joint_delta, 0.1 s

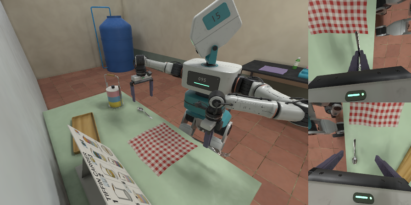R joints 115 76 -93 123 107 -105 -25, 339 -331 178, 0 0 -100, 96 -28 0, 128. L joints 98 46 -90 116 97 -93 -23, 400 178 107, 0 0 -100, -100 5 0, 7. Torso joints 272. Base. Camera 963 336 666, -64 -58 -51, -66 75 -2

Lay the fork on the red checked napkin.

R500499500500500499500500 L500501500501499500500493 B514500469
